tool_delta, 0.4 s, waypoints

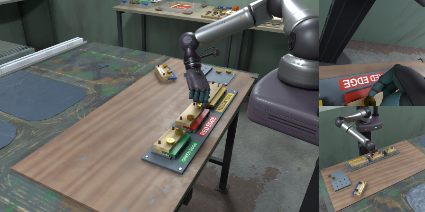R 161 541 958, 0 100 0, 28 0 -96, 12, tips 15 28 124, 15 65 126, 6 45 62, -10 43 56, -22 42 51. Base. Camera 602, 1 50 87, 100 -1 0

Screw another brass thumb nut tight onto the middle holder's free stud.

R500500489500500421506t500496500i500505500m500499503r500499502l500499501 B500500500
